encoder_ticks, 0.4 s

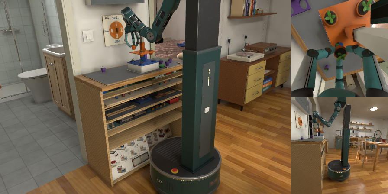R joints -17 25 108 -38 -113 -141, 477 57 1025, -12 -3 -99, -70 71 6, 33, tips 0 -22 152, 24 14 152, -21 12 152. Torso joints 769. Base. Camera -976 1150 1307, 72 -59 -37, -65 -76 -4
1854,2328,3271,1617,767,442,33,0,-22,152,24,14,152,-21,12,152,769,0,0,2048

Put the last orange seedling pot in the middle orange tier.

1853,2302,3242,1629,811,478,18,0,-14,149,14,8,148,-10,6,147,769,0,0,2048
